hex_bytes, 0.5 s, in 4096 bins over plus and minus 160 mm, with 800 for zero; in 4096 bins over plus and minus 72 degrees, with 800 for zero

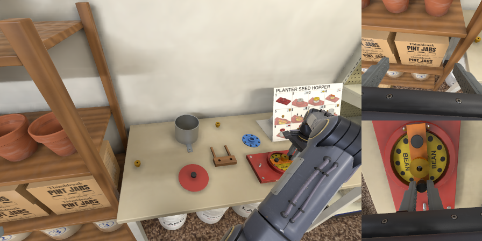R 521 615 481, 0 100 0, -14 0 99, 16. L -459 412 102, -17 57 80, 98 4 18, 110. Base. Camera 1549, 0 64 77, 100 0 0

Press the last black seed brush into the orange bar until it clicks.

7E97FD805800800800FFF800800800800800800000800800800
